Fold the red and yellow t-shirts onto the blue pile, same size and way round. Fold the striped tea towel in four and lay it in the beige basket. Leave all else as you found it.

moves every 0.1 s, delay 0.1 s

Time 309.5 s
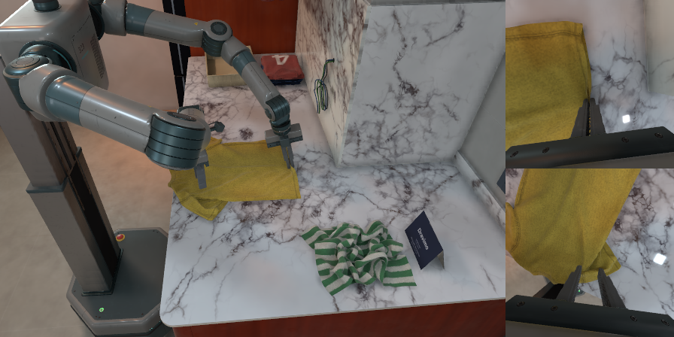C542 R458717470500600509529508405039e459611387 L537738517524597501597476506003e466634570

R513498471500518502500e482497475 L510499501500500497500
R509499478500514502500e486496482 L508499501500500497500
R506499487
hold
hold
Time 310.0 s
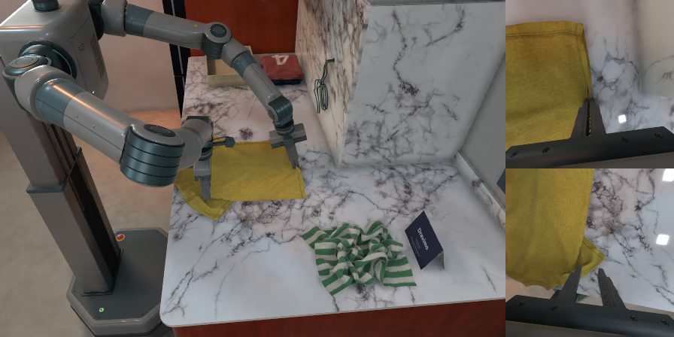C542 R463716459499600509507509401039e453610379 L541738517527596502596473506003e466635569

hold
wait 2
R498499501
R498499502 L498498502
hold
hold
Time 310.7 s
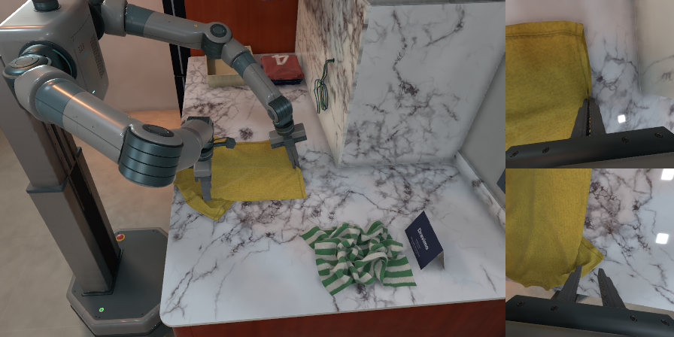C542 R463716459499600509507509401039e453610379 L541738517527596501596473506003e466635569

hold
hold
L499499501500500500517
hold
hold
L499500501
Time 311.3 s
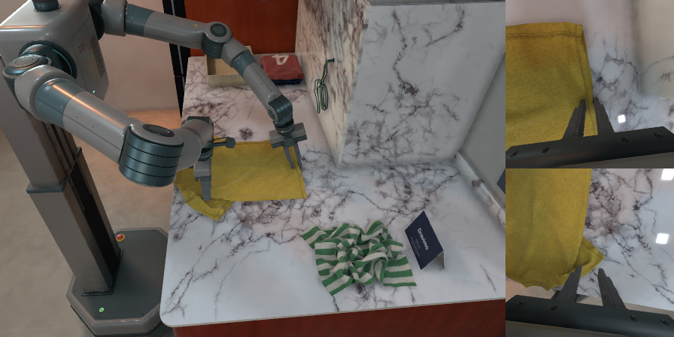C542 R463716459499600509507509401039e453610379 L541738517527596501596473506020e466635569

L501499501
L505499501500500498500
L511499501501500496500
L519499502501500494500
L525499503501500493500
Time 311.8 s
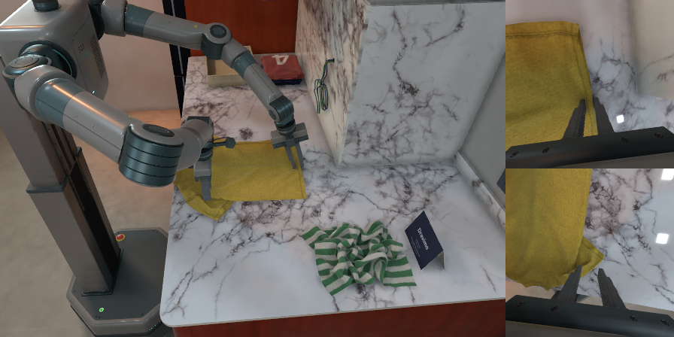C542 R463716459499600509507509401039e453610379 L544738517530595502595470506020e466636567

L523498503501503493500
L514495500503508495500
L505488496506514497500
L498479492508518499500e503485495
L494473488508520500500e505479495
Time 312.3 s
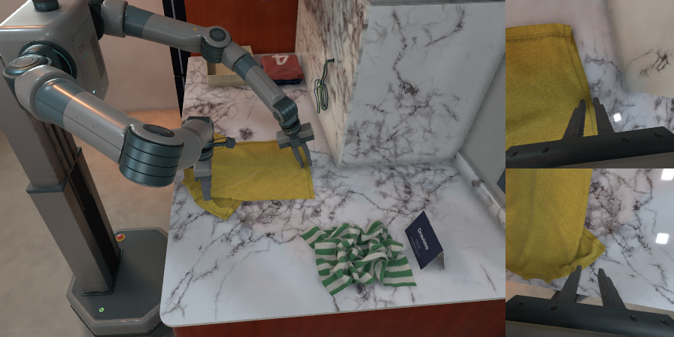C542 R463716459499600509507509401039e453610379 L551735516536593503593464491020e466635564

L492471485508520502500
L492474485509521502500
L492480485509521502500
L492485485509521502500
L493488485509521502500
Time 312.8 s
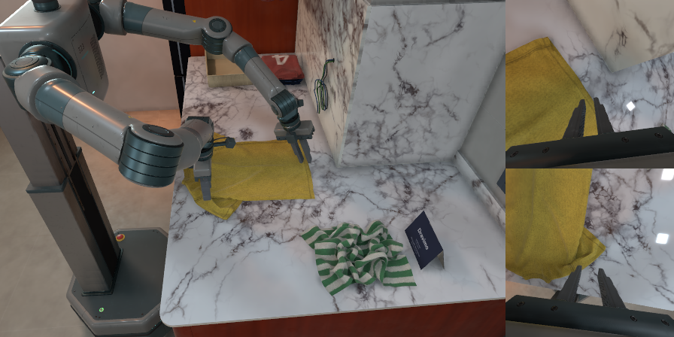C542 R463716459499600509507509401039e453610379 L548725510535594504586470459020e467627561

L492489485509521502500
L492490485509521502500
L491490484509520502500
L492491484508520502500
L492493484508521502500
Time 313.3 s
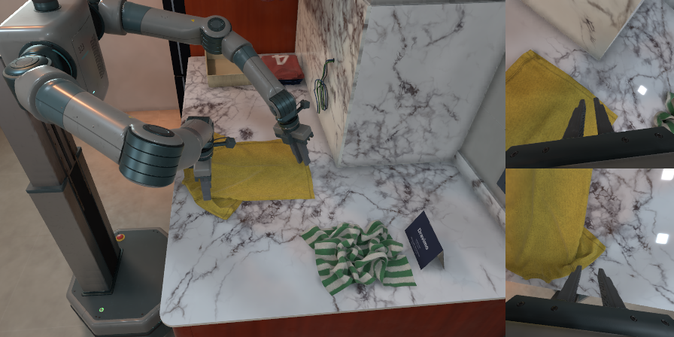C542 R463716459499600509507509401039e453610379 L545721502534594506569480431020e467625555

L492494484509521501500e498498480
L492496485508518501500e497499480
L493497488506515501500e498499482
L495498492504510501500e497503488
hold
